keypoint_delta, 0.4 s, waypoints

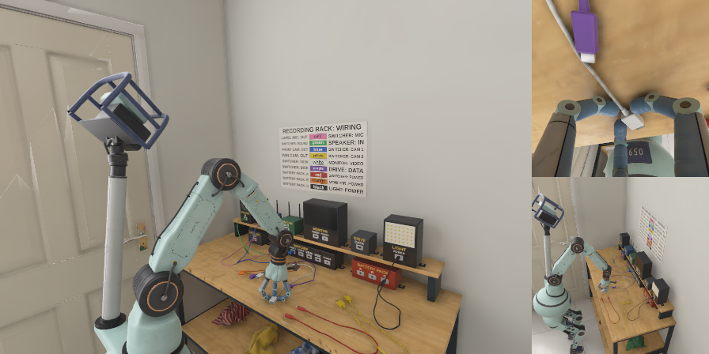R 2 627 960, -15 99 -2, -3 -3 -100, 21, tips 0 -11 133, 19 11 131, -19 11 133. Base. Camera 628, -1 15 99, 100 5 0

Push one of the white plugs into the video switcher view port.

R500501500499500495500500504t500507500i502501501m500500500 B500500500
